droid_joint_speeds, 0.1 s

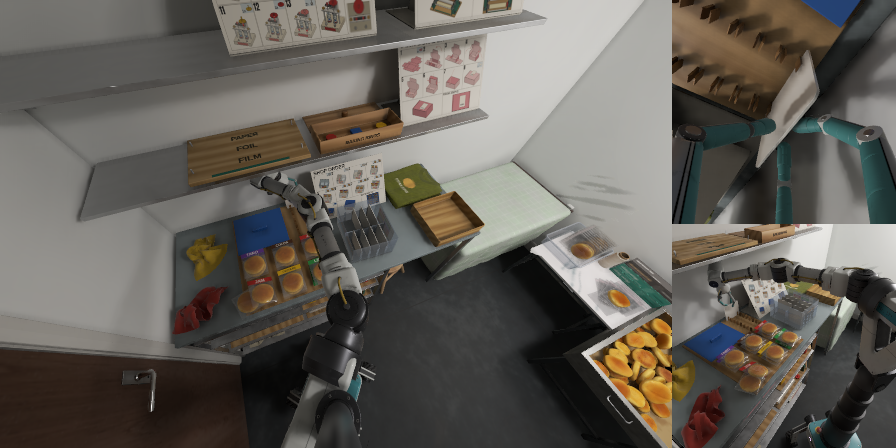R joints 84 55 -99 42 76 -82 38, 547 -779 115, -15 -34 -93, 69 -71 15, 20, tips 0 -17 199, 14 8 199, -14 9 200. Torso joints 434. Base. Head -68 56. Camera 9 -78 1097, 20 -51 -84, -93 -37 0

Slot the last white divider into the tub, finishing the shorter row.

[-0.02, 0.01, 0.01, 0.03, 0.00, 0.01, 0.03, 0.90, 0.000, 0.021, 0.000, -0.021, -0.010, 0.000, 0.030, -0.023, -0.009, 0.000, 0.000, 0.000, 0.00, 0.00, 0.00]
